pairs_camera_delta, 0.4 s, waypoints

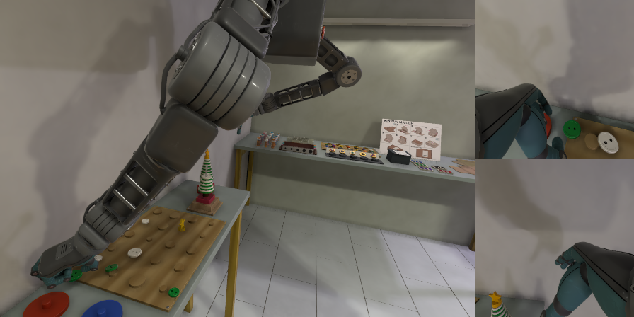R -44 -145 1164, -49 85 -17, -84 -42 34, 96, tips 15 -12 123, 21 106 124, 4 106 125, -13 107 122. L -382 266 569, -20 79 58, 91 -6 40, 27, tips 16 -18 106, 16 -76 107, 6 -44 74, -10 -40 66. Base. Camera 479, 7 -95 -30

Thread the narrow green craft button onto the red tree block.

R: position x=+0 y=+0 z=+0 | L: position x=-9 y=+4 z=+23 rotation rx=-0.1 ry=-0.1 rz=+0.0 grip=-1 thumb thumb_x=+0 thumb_y=+0 thumb_z=+0 index index_x=+0 index_y=+0 index_z=+0 middle middle_x=+0 middle_y=+0 middle_z=+0 ring ring_x=+0 ring_y=-1 ring_z=-1 | base forward=+0 left=+0 turn_left=+0.0
